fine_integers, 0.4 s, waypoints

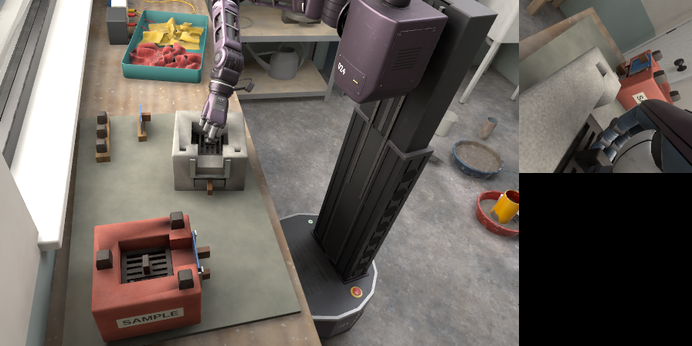R 446 -95 125, 27 -10 -96, 35 94 0, 9, tips 12 28 105, 20 50 106, 5 50 106, -9 36 47, -18 35 43. Base. Camera 732 681 815, -36 -62 -70, -91 41 11
44551,-9462,12486,5039,28029,-780,893,1212,2840,10474,2029,4983,10608,497,5004,10556,-897,3605,4675,-1842,3492,4280,0,0,0

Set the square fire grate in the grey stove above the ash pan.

44676,-9649,14596,5175,28030,-800,1902,1277,2028,10463,2020,5859,10585,494,5906,10531,-896,3505,4981,-1795,3392,4584,1,-2,0
